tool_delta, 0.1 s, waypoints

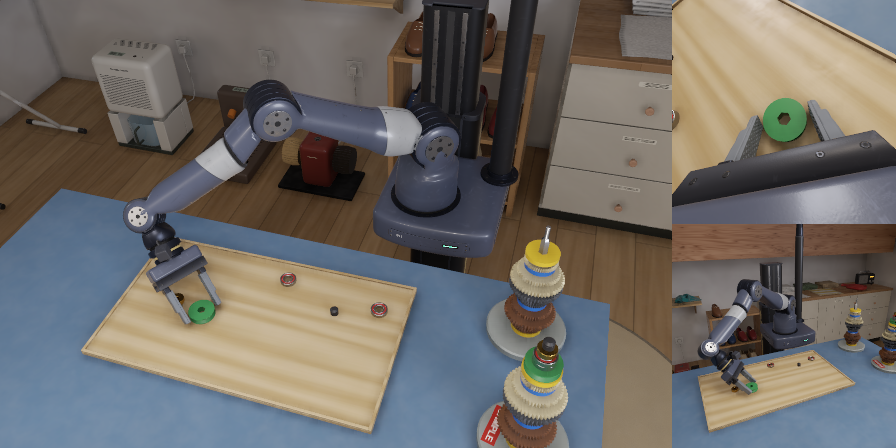R -339 993 835, 45 71 -54, -77 0 -64, 63. Base. Camera 1017, -4 68 73, 100 6 0

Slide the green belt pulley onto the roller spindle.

R499500501500500499500
